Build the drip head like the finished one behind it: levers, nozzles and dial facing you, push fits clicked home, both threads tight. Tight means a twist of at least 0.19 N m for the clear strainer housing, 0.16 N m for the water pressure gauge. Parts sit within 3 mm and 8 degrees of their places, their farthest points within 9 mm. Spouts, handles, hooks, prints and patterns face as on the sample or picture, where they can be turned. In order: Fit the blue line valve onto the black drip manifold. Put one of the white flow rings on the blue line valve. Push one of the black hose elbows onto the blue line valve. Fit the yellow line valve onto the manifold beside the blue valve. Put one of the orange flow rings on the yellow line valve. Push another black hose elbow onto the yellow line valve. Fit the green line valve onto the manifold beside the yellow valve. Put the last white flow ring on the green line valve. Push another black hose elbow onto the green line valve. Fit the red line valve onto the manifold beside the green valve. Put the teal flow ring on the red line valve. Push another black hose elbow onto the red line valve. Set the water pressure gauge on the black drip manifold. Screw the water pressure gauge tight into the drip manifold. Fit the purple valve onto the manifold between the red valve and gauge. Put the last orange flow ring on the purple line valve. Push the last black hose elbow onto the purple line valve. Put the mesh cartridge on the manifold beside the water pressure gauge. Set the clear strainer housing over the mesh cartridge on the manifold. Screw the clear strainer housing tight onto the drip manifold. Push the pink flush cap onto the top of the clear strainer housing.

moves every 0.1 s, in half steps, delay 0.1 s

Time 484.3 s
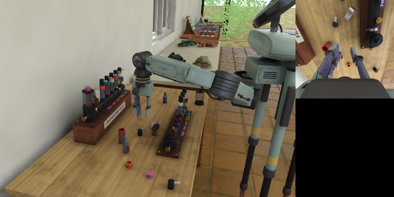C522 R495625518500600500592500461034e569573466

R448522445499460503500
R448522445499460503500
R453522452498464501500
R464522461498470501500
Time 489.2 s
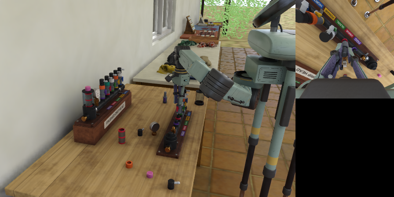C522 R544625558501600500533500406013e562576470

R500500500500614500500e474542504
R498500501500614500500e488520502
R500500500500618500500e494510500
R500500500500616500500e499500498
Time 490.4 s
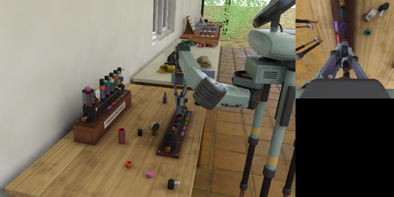C522 R544625558500600500410500544013e558582471

R500500500500618500500e502498499
R500500500500616500500e500500500
R500498500500616500500e499502498
R500500500500616500500e500500500
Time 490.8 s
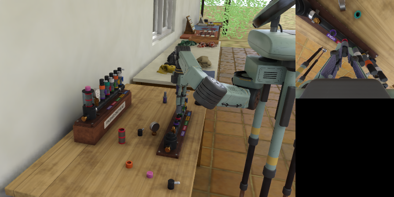C522 R543625557500600500473500596013e558582470

R500500500500616500500e500500500
R500500500500612500500e496510499
R500500500500594500500e494514500
R500500500500570500500e504496499
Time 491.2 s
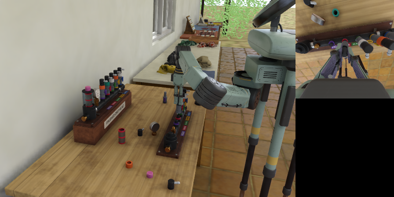C522 R543624557499600500552500585013e558583470

R500498500500538500500
R500500500500518500500e504492499
hold
R500500500
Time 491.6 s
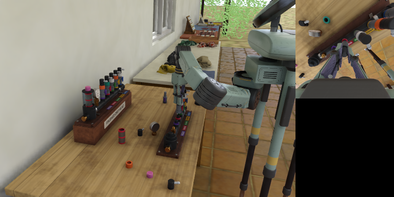C522 R543625558499600500578500563013e558582470

hold
hold
R500508500500502500500
R501518502500506500500
R503526501
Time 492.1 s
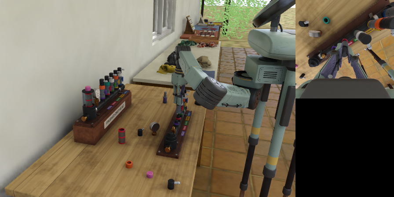C522 R544626558499600500578500562013e558583470

R500526500500504500500
R499526498
R500528500
R500532500
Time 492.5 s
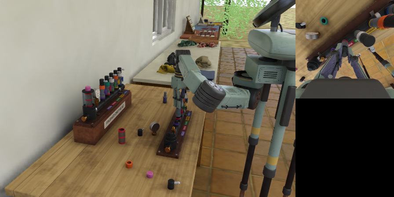C522 R544630558499600500580500560013e557585470

R500536500
R500536500
hold
R500516500
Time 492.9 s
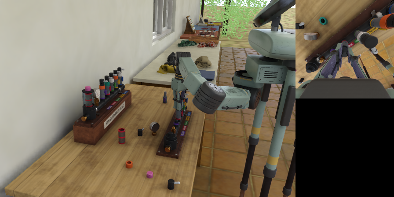C522 R544632558499600501580501560013e557587469

R500500500
R500496500
hold
hold
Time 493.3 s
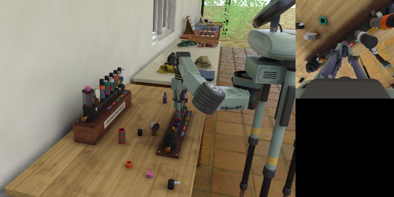C522 R544632558499600500580501560013e557587469

R500496500499500498510
R500496500499500498508
hold
hold
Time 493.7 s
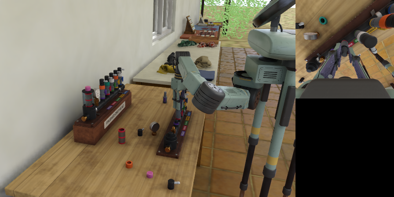C522 R544631558500600500580500560021e557586470

R500498500500500500504
R500490500
R499478498
R496460499500496500500e506474504
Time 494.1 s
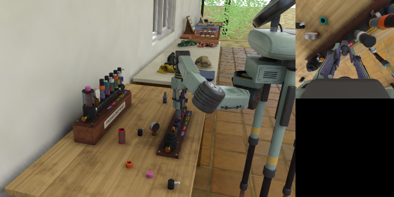C522 R544630558500600500580500560025e557586470

R487448500500494500521e505468509
R463454504500492500500e498472513
R439472507500490500500
R418498508500486500500
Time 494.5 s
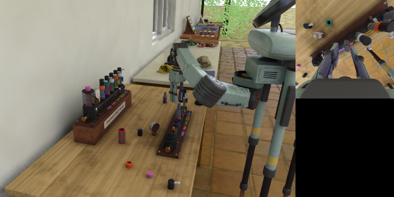C522 R537620558500600500577500564044e557580473

R410518507500486500500
R412540508500486500500
R422560507499484503500
R439578505499484503500
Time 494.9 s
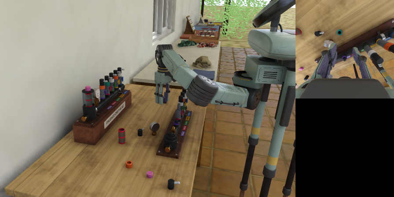C522 R521625560501600500570499571046e552582476

R458588505501486502500
R478578503501488502500
R492564501501490502500
R498540501501494502500
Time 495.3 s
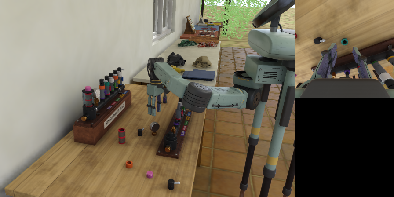C522 R513641561500600500563500578046e548589478

R500522500
hold
hold
hold
R500510500
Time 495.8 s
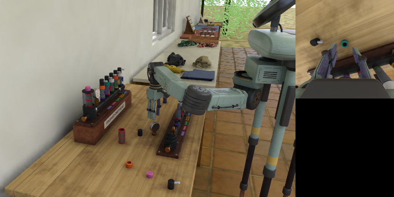C522 R513645561500600500562500579046e548592478

R500522500
R500540500
R500554500
R500556500
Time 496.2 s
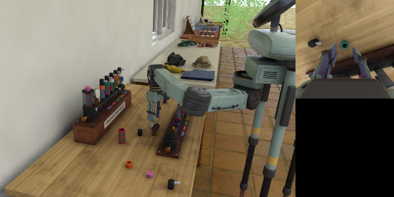C522 R513650561500600500562500579046e548594477

R500548500500500500472
R502532499
R500516500
hold
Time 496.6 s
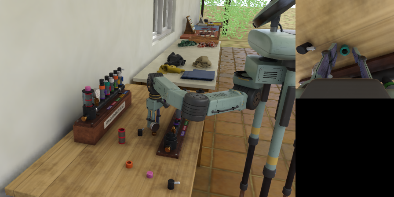C522 R513660561500600500562500579040e547599477

hold
hold
hold
hold
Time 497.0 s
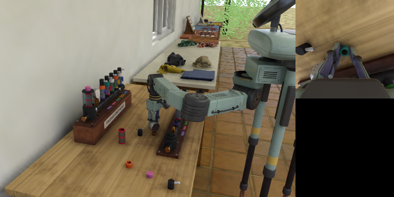C522 R513660561500600500562500579027e547599477

R500488500500498500500
R500472500500494500500
R502446499500484500500
R504424499500474500500
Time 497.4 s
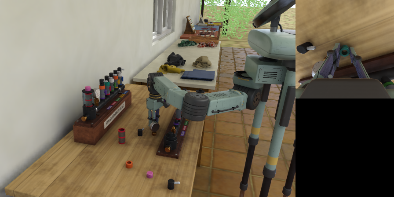C522 R513657561500600500559500581026e548596477

R510408499500466500500
R516402499500462500500
R528400497500460500500
R539408496499460498500e527436498
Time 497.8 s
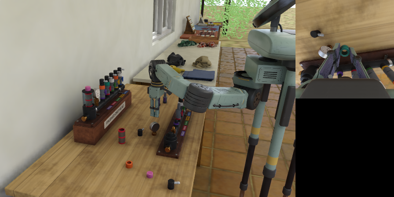C522 R515640560499600500541500591026e550588477

R557416494499460498500
R572430493499460498500
R586448493500462500500
R592464491499462498500
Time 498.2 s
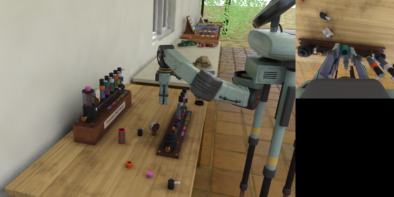C522 R526622559499600500514500599026e557576475

R580486493499468498500
R558504496501476497500e520498483
R533512498501486497500e499518490
R512512498e488526496
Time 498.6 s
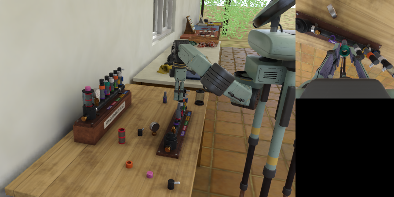C522 R542618558499600500490500600026e564570471

R502508499e489518499
Re494508502
hold
hold
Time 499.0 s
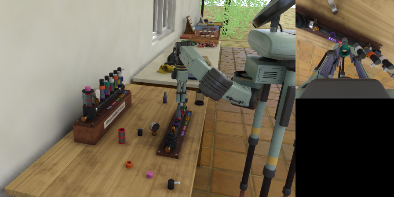C522 R544620558500600500488500599026e563574470

R500510500
R501518502
R501524502
R500526500
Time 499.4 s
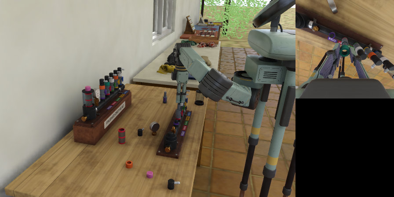C522 R544622558500600500488500599026e562575470

R500534500
R500540500
R500536500
R500524500500500500511
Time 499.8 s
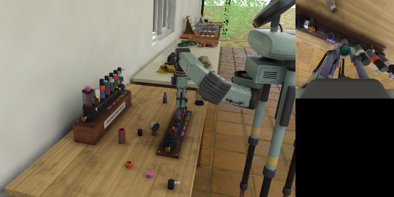C522 R544629558500600500488500599026e561577470

hold
R500504500
hold
hold
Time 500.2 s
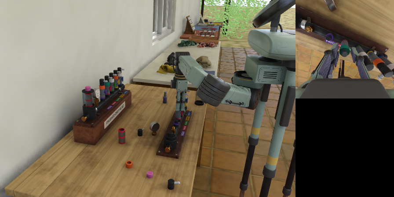C522 R544632558500600500488500599037e561579469

hold
R500488500
R500474500500498500500
R495456497500494500500
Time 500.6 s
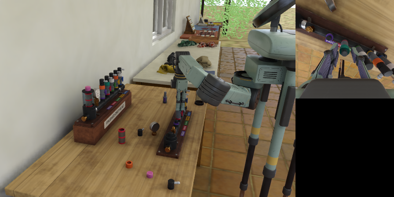C522 R544630558500600500488500599037e561579469

R488446496500490500505
R467456490500484500500
R445476480500480500500e509484501
R424504472500474500500
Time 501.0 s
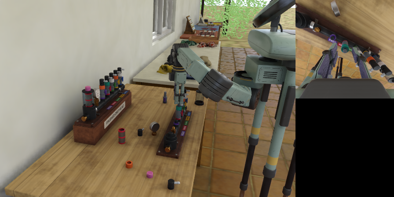C522 R537621556500600500477500597042e563574470

R412526468500472500500
R407540467500470500500
R412548468499470503500
R412552468499468503500
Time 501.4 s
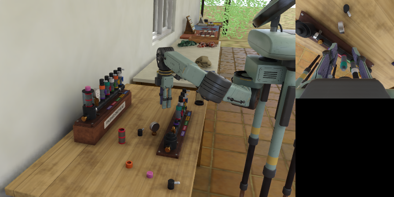C522 R519628549501600500457500590042e561577470

R414554469499470503500
R415556471501470502500
R419554472501470502500
R433548476501474502500
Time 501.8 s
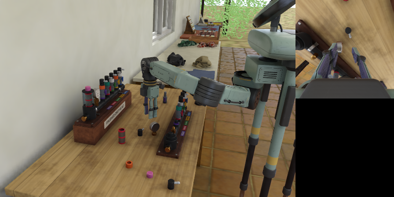C522 R503638543501600500441500581042e558581471

R451542485499482503500
R470528491499490503500
R487516498
hold
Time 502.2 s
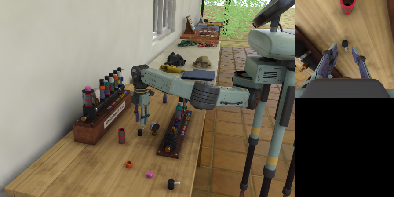C522 R494645540500600500432500573042e554585473

R500502500
R500500500500498500500
hold
R500500500500500500500
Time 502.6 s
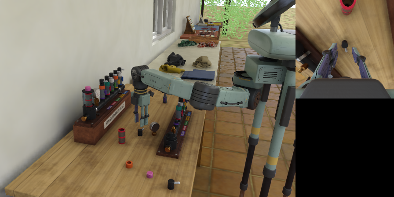C522 R494645540500600500431500573042e554586473

R500502500
R500510500500506500500
R500522500500510500500
R500536500500514500500
R502546499500516500500
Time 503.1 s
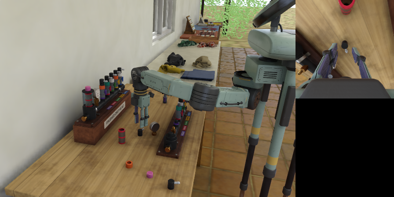C522 R494647540500600500434500575042e554587473

R500554500500512500500
R500554500500504500469
R500538500
R500518500
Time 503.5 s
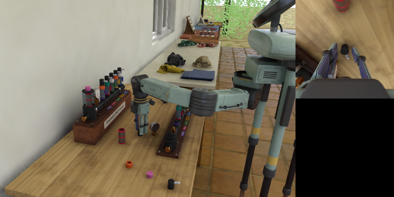C522 R494659540500600500440500580041e553593472

R500504500
hold
hold
hold
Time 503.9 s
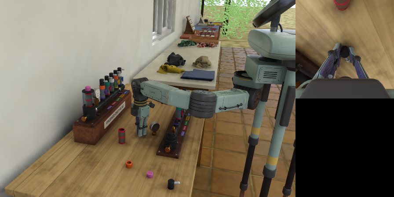C522 R494660540500600500440500580022e553594472

hold
R500490500500502500500
R500478500500504500500
R502462499500512500500
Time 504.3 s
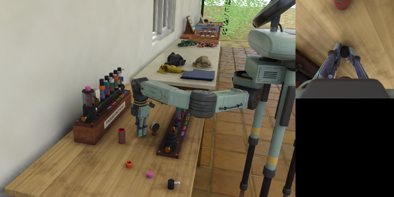C522 R494660540500600500440500580022e553593472

R503450501500522500500
R508438504500530500500
R515430506500536500500
R521428508500538500500
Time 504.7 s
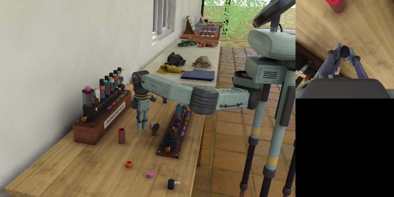C522 R495648541499600500455500589021e555587472

R528430510499538498500
R538434513499538498500
R545442515499536498500
R550448517500536500500
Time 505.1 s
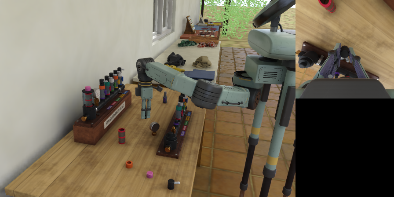C522 R502634543499600500481500598021e557582472

R557454521500538500500
R562462524501538497500
R564468523501536497500
R567472524499538498500
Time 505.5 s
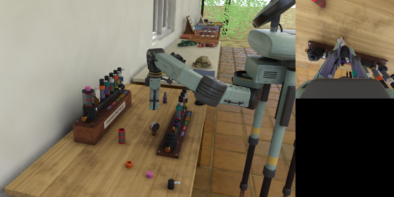C522 R512625547499600500505500600021e559580471

R571476525499538498500
R571480525499538498500
R569484524502536499500e504494501
R569486526502536499500
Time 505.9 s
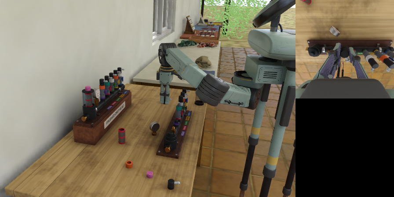C522 R527620552499600500531501595021e560579470

R567488524499536498500
R556498522499530498500
R544508517499524498500
R524512509501514497500
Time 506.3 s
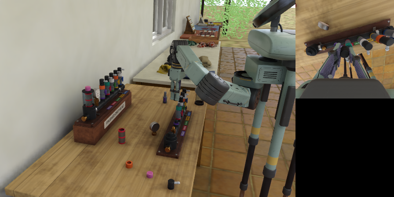C522 R542618557499600500556501583021e559579471

R509508503
R503506501
hold
hold
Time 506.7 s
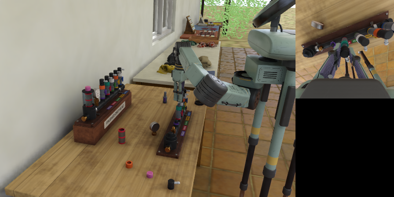C522 R544620558500600500559500581021e559580471

hold
R500508500
R500516500
R500522500
R500524500
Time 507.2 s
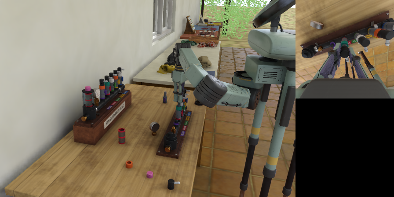C522 R544621558500600500559500581021e558581471

R500526500
R500526500501500502500
R500526500
R500528500
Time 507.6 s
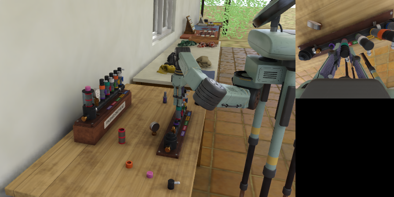C522 R544626558499600500559500581021e558583470

R500532500
hold
R500516500
R500500500e504494501
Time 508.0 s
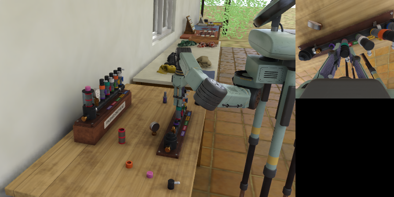C522 R544626558499600500559501581021e558583470

R500498500
R500496500
hold
hold
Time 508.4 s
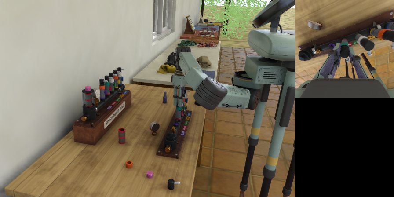C522 R544626558499600500559500581021e559583470

R500500500
hold
hold
hold
R500500500500500500510
R500500500500500500509
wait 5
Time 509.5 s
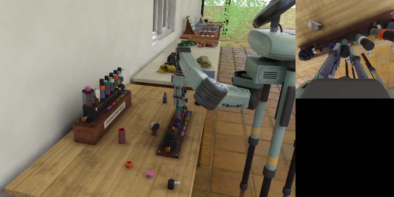C522 R544626558499600500559500581027e559583470

hold
R500496500500500500503
R500484500
R498470501500498500500
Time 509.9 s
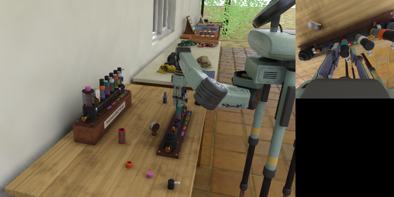C522 R544626558499600500559500581031e559582470

R495458497500494500500
R485454492500486500534
R464460480500478500500
R443476473499472498500
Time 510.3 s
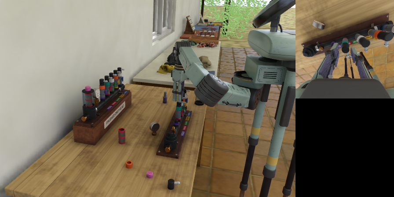C522 R542618557499600500555500584037e560579471

R427496465499468498500
R417512460500466500500e510500492
R419528457499464503500
R424540462499464503500
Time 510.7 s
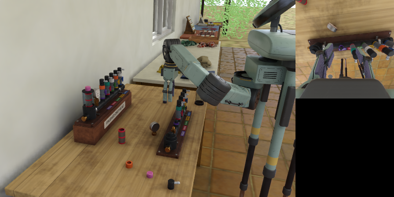C522 R526617549500600500533499595068e562578469

R432558467499464503500
R448568475501466502500
R465572484501468502500
R480566490500474500500
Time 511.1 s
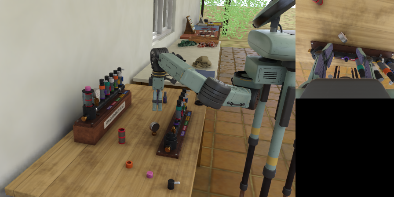C522 R515627543500600500511500599068e561582468

R492548496498482501500
R498528501499482503500
R500512500501466502500
R502504499500440500500
